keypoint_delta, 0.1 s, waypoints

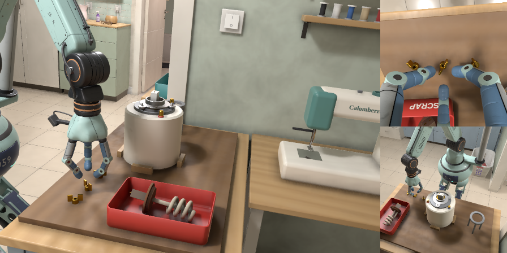R -210 422 748, 0 100 -1, 70 0 71, 31, tips 0 -23 146, 20 12 146, -20 12 146. Base. Camera 494, 3 36 93, 100 -10 0

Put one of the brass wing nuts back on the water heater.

R501502500500499500500499500t500500500i500500500m500500500 B500500500
